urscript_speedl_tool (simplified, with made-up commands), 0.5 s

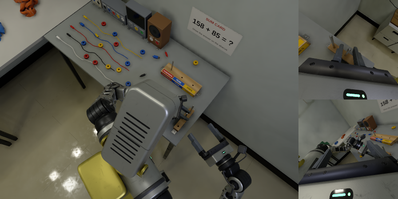R 207 772 203, -53 7 85, 78 44 45, 110. L 203 1002 350, 71 67 -20, -28 0 -96, 30. Base. Camera 1092, 1 92 40, 100 -1 0

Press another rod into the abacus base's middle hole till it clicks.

right: speedl(in_tool([0.000, 0.000, 0.000, 0.00, 0.00, 0.00]), a=5)
right: rq_move(0)
left: speedl(in_tool([0.000, 0.000, 0.000, 0.00, 0.00, 0.00]), a=5)
left: rq_move(255)
set_base([0.000, 0.000, 0.000])
